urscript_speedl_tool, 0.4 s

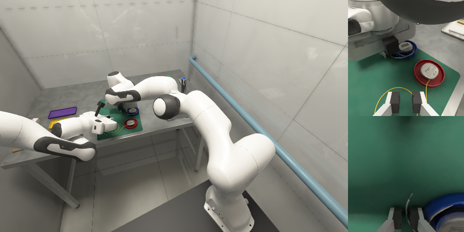R -351 707 833, 0 100 0, 100 0 8, 10. L -377 621 664, 44 46 78, 87 0 -49, 16. Camera 719, 0 67 74, 100 0 0

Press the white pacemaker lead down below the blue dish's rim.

speedl(in_tool([0.002, 0.001, 0.000, 0.00, 0.00, 0.00]), a=5) # right
rq_move(254) # right
speedl(in_tool([0.000, 0.000, 0.000, 0.00, 0.00, 0.00]), a=5) # left
rq_move(204) # left
